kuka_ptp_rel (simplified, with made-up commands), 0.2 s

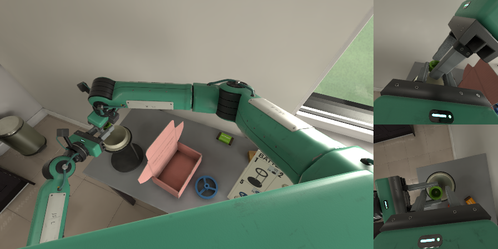R joints 68 -1 -82 80 -123 72 25, 582 208 320, 23 32 -92, 81 -58 0, 50. L joints -6 18 -2 114 -121 38 -40, 580 210 306, 81 -54 -23, -56 -83 0, 35. Torso joints 887. Base. Head -12 54. Camera 127 -13 868, 57 -12 -81, -21 -98 0

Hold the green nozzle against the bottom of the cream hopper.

R: PTP_REL {A1 0.50, A2 0.28, A3 0.33, A4 0.92, A5 0.35, A6 0.73, A7 0.39}
L: PTP_REL {A1 -0.08, A2 0.10, A3 -0.07, A4 -0.27, A5 0.35, A6 -0.29, A7 -0.39}
L: GRIP(0.2)
